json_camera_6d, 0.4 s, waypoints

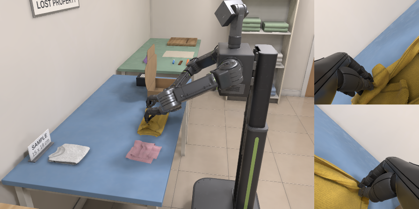R -59 17 1837, -39 77 51, -87 -49 9, 0, tips 12 33 105, 18 43 106, 2 41 106, -11 38 103, -23 40 92. L -55 94 1631, -39 80 46, 90 43 2, 0, tips 11 -37 105, 19 -43 106, 2 -41 105, -11 -38 102, -23 -40 92. Base. Camera 821, -1 -91 -42
{"right": {"position": [-0.059, 0.017, 1.837], "rotation": [-0.318, 0.407, -0.856, -0.866, -0.493, 0.087], "gripper": 0.000, "thumb": [0.012, 0.033, 0.105], "index": [0.018, 0.043, 0.106], "middle": [0.002, 0.041, 0.106], "ring": [-0.011, 0.038, 0.103], "little": [-0.023, 0.040, 0.092]}, "left": {"position": [-0.055, 0.094, 1.631], "rotation": [0.188, -0.425, 0.885, 0.902, 0.432, 0.016], "gripper": 0.000, "thumb": [0.011, -0.037, 0.105], "index": [0.019, -0.043, 0.106], "middle": [0.002, -0.041, 0.105], "ring": [-0.011, -0.038, 0.102], "little": [-0.023, -0.040, 0.092]}, "base": [0.000, 0.000, 0.000]}

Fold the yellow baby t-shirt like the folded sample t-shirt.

{"right": {"position": [-0.057, 0.018, 1.837], "rotation": [-0.318, 0.406, -0.857, -0.851, -0.520, 0.070], "gripper": 0.000, "thumb": [0.018, 0.069, 0.083], "index": [0.015, 0.021, 0.094], "middle": [0.005, 0.029, 0.099], "ring": [-0.011, 0.038, 0.103], "little": [-0.023, 0.040, 0.092]}, "left": {"position": [-0.050, 0.107, 1.632], "rotation": [0.179, -0.419, 0.890, 0.891, 0.453, 0.034], "gripper": 0.000, "thumb": [0.019, -0.076, 0.081], "index": [0.015, -0.019, 0.093], "middle": [0.005, -0.029, 0.099], "ring": [-0.011, -0.038, 0.102], "little": [-0.023, -0.040, 0.092]}, "base": [0.000, 0.000, 0.000]}
